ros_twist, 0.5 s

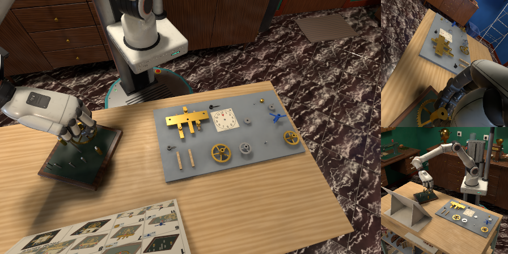R 444 -392 95, 1 2 -100, 56 83 2, 14, tips 22 47 176, 34 83 178, 9 82 178, -14 61 80, -31 59 72. Base. Camera 870 -300 661, -38 30 -87, 55 83 5

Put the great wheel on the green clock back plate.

twist: {linear: {x: 0.000, y: 0.000, z: -0.021}, angular: {x: 0.00, y: 0.00, z: 0.00}}
gripper: {position: 0.000}
thumb: {thumb_x: 0.000, thumb_y: 0.000, thumb_z: 0.000}
index: {index_x: 0.000, index_y: 0.000, index_z: 0.000}
middle: {middle_x: 0.000, middle_y: 0.000, middle_z: 0.000}
ring: {ring_x: 0.000, ring_y: 0.000, ring_z: 0.000}
little: {little_x: 0.000, little_y: 0.000, little_z: 0.000}
cmd_vel: {linear: {x: 0.000, y: 0.000}, angular: {z: 0.000}}
